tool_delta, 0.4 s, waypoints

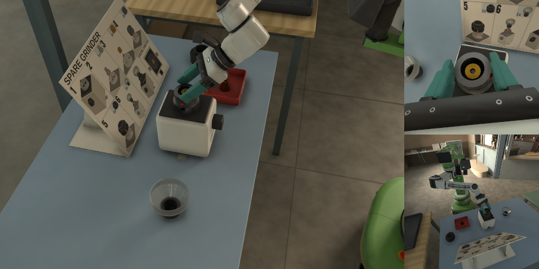R -48 770 835, -73 67 -11, -15 0 99, 57. Camera 981, 0 75 66, 100 0 0

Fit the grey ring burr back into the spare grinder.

R497500499500507500489
